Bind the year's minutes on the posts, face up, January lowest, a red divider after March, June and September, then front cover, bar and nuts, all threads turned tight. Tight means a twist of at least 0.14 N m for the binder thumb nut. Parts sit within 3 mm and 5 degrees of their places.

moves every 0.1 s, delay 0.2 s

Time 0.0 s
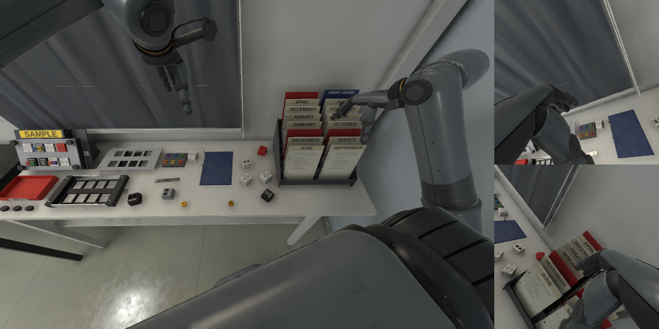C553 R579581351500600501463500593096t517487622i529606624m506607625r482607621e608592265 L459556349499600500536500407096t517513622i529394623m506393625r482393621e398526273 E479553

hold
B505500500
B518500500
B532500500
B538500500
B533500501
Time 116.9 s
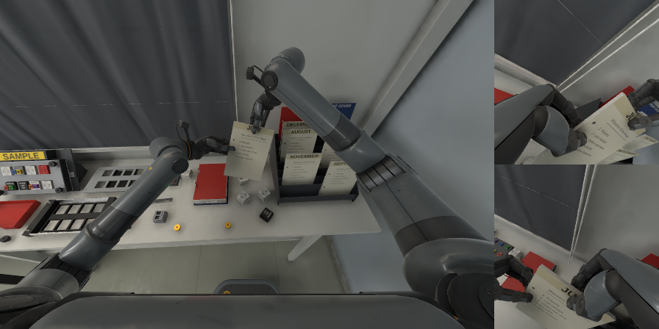C551 R506590367473586458492542590004t516534623i524554624m506554624r487554620e578574303 L485605358596527501514456411002t516465623i524447624m506446624r487447622e400603257 E500550

Rt500495500i501506500m500507500r499506500 Li499516492m500508496
Rt500497500i501507500m500508500
Ri501507500m500505500r500504501
Ri500503500r500502501 Lt505471486
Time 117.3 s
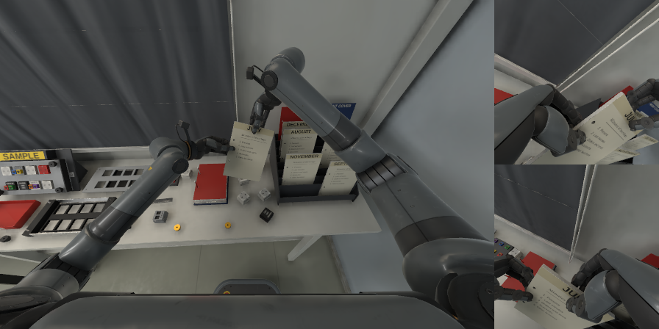C551 R506590367473586458492542590012t516531623i525559624m506560624r486559620e578574303 L485605358596527501514456411000t516463623i524447624m506447623r487448621e400603257 E500550

Ri500500501
R501496502r500501500
R502492504i500499500
R506488507501500500500
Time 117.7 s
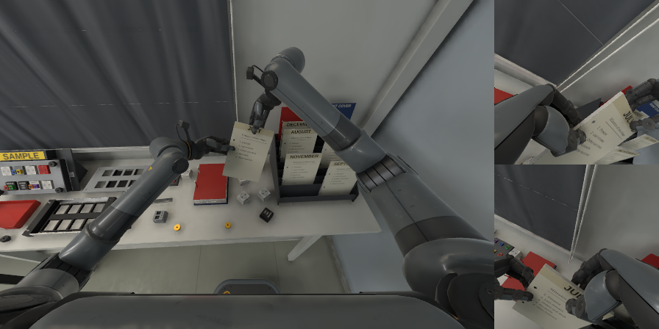C551 R506590367473586457492542590016t516531623i525563625m506563624r486563621e578574303 L485605358596527501514456411000t517463622i524447624m506447623r487449621e400603257 E500550

R510485510503499500500
R517487511507498500500 L497501500498499500500
R523492511510498499500 L494504501496499499500
R530499509514498499500 L488508502492499497500
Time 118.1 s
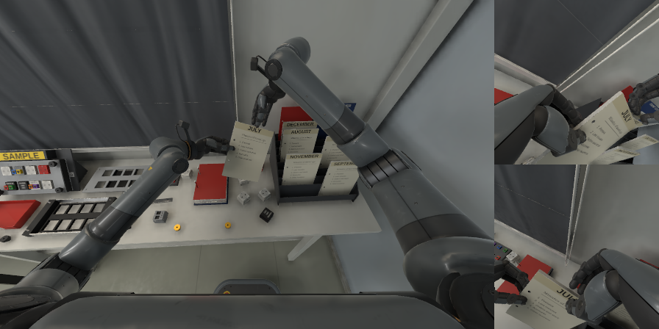C551 R509584371473588460491539592016t516531623i525563624m506563624r486563621e578571304 L485605358596527501514456411000t517463623i524447624m506448623r487450620e400603257 E500550

R534505508517497499500e532509481 L482512503489498496500
R535508507518498498500 L477516504486497495500
R534508507517500497500 L475518504484497495500
R533508507517501496500 L473519504483498495500
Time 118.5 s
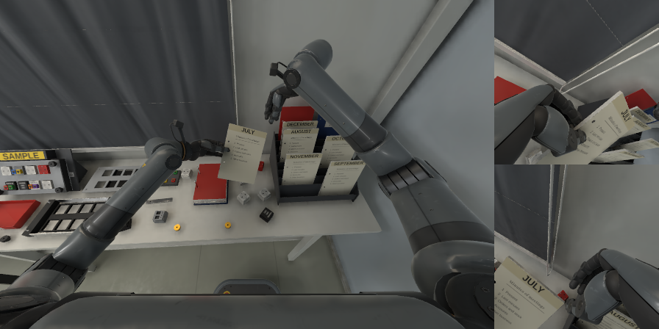C551 R522585376476595479488518598016t516531623i525563624m506563624r486563621e588573299 L479609359597524501514444418000t517463623i524447624m506448623r487450620e398602257 E500550

R533509507518502496500 L472518505483498494500
R533510507518503496500 L473518505483497494500i499518492m500507497r500502499
R532510507517503495500 L473519504483497495500
R532510507517504493500 L473520504483497495500
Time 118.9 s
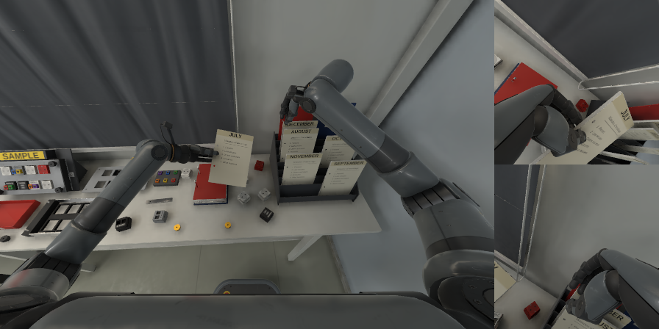C551 R537588380481598506490492599016t516531623i525563624m506563624r486563621e600578288 L467617361599515500511424436000t517463623i524447624m506448623r487450620e396600257 E500550

R529510506517505493500 L473519504483497495500
R525509505515505494500 L474518504483498495500
R521507505512504495500 L474518504484498495500
R516505504509503496500 L474518505484497495500
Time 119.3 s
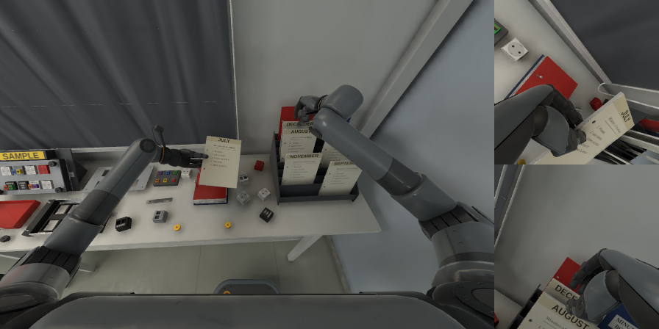C551 R550592384491595531494468595016t516531623i525563624m506563624r486563621e607583277 L456625363600508501507410458000t517464623i524447624m506448623r487449620e396598260 E500550

R510504502505502497500 L474519504483497495500
R504502500502501498500 L477519504485498495500
L480521503488498496500
L486523502491498497500
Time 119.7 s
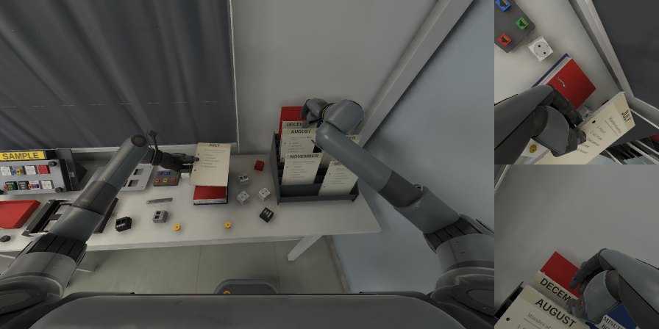C551 R556594386498591542495458591016t516531623i525563624m506563624r486563621e608586271 L444633365600500504501402481000t517464623i524447624m506448623r487449620e397596266 E500550

L492524501494499498500
L497523500
L500520500
L500515500
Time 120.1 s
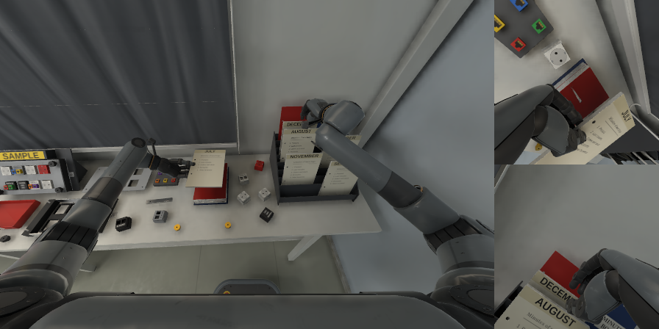C551 R557594385498591542495458591016t516531623i525563624m506563624r486563621e608586271 L439643366600497507497400493000t517464623i524447624m506448623r487449620e401596272 E500550

L500509500
L500505500
hold
hold
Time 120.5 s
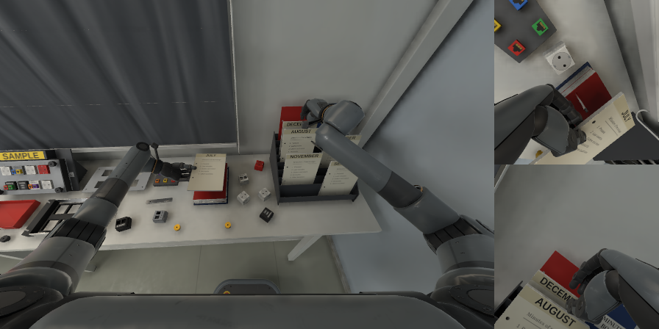C551 R556594385498591542495458591016t516531623i525563624m506563624r486563621e608586271 L439649366600497506497400493000t517464623i524447624m506448623r487449620e404597274 E500550

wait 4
L500499499
hold
hold
L500499500
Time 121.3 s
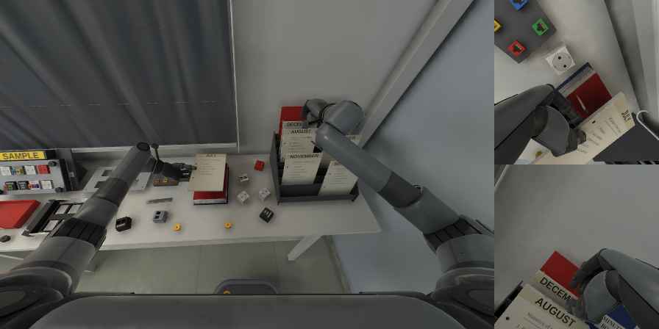C551 R556594385498591542495458591016t516531623i525563624m506563624r486563621e608586271 L439649366600497506498400493000t517464623i524447624m506448623r487449620e404597274 E500550

Lt503471487i499518491r500502499
R500500500
R500502501 L500501500
R500504502 L500503500500499499500
R500505502 L501505499500498499500
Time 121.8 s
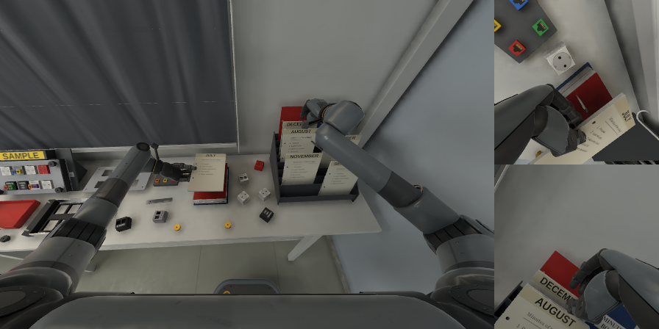C551 R556594386498591542495458591016t516531623i525563624m506563624r486563621e608586271 L439649366600497507498400493000t516464623i524448624m506448623r487449620e404597274 E500550

R500505501501500501500 L501505499500498498500
R500505501 L500505499500498498500
R500505501 L500505499
R500505501 L501505500
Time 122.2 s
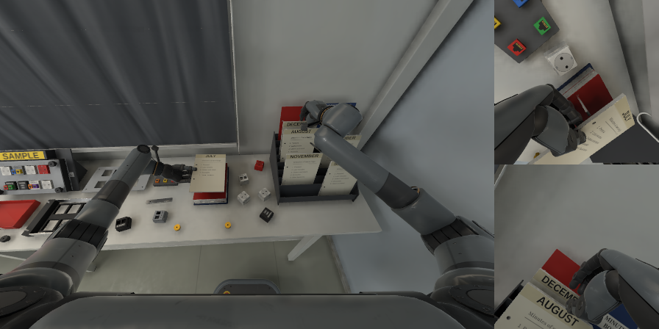C551 R556597386498591542495458590016t516531623i525563624m506563624r486563621e608587271 L439651366599495509496400493000t516464623i524448624m506448623r487448620e404598274 E500550

R500505501500501500500 L501505500
R500505502 L500505500
R500505502 L500505500
R500505501 L500504500
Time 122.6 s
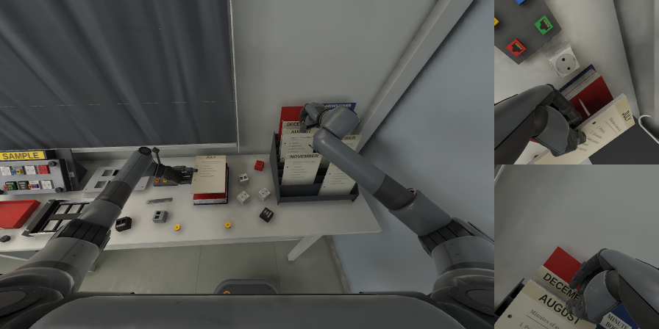C551 R556599387498590543496457590016t516531623i525563624m506563624r486563621e607588271 L439654366599495510496400493000t516464623i524448624m506448623r487448620e405598274 E500550

R500504501 L500503500
L500502500
R500501500 L500501499
hold
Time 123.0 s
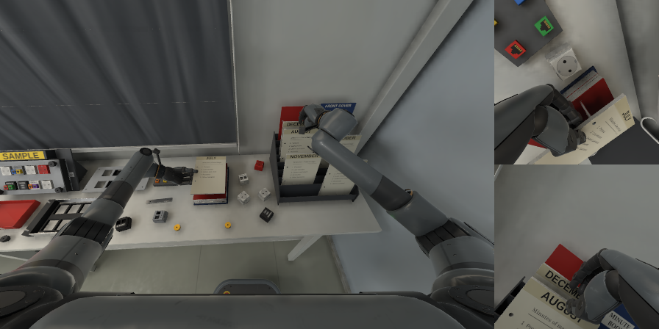C551 R556601388498591542496457590016t516531623i525563624m506563624r486563621e606589271 L439655366599495510496400493000t516464623i524448624m506448623r487448620e406598276 E500550

hold
R500504499 L500499500500500502500t505470486r500502499
R499510498500499500500e501500497 L500499500500500505500t503477491i499513494m500505497
R500514497 L500499499500500506500t501492497i500504498m500502499r500501500
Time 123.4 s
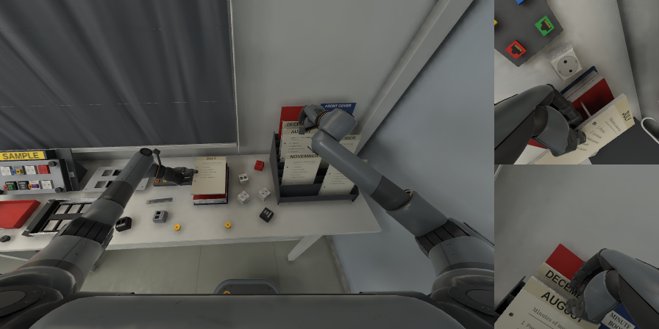C551 R556601388498590543496457590016t516531623i525563624m506563624r486563621e606589271 L439656366599496510496400493000t516464623i524448624m506448623r487448620e407598276 E500550

R501514497 L500499499500500507500t500501500i500499500m500499500r500499500
R500512497496500499500 L500499500500500506500t500501500m500499500
R500507497492500499500t501502500i500498500m500498500r500497500 L500500500499500505500t500501500i500498500m500498500r500498500
R500503498488500499500t501504500i500496500m500496500r500495500 L501501500497500510500t500501500i500498500m500497500r500497500
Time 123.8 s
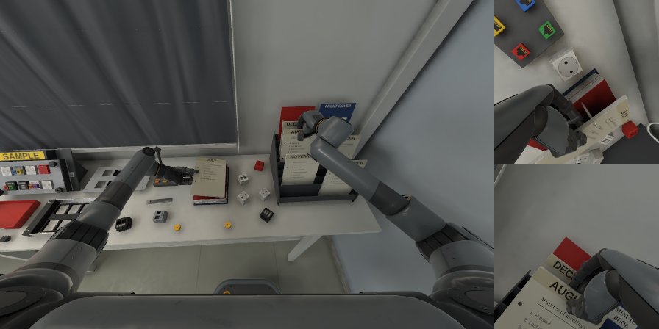C551 R556607387498591542495458591016t516531623i525563624m506563624r486563621e606591269 L439656366599505510506400493004t516467623i524447624m506447624r487448620e404598273 E500550

R500500498487500500500i500496500r500495500 L501502500495501516500t500504499i501493500m500493500r499493500
R500498499488500500500t500503500i500495500m500496500r501494500 L500502500494502520500t501503500i501493501m500493501r499492500
R500499499491500500500t500503500i500495500m500496500r501494500 L500502501495502522500
R500499499495500500500t500503500i500495500m500496500r500499500 L500503500496501522500i500497501r500496501e494490506
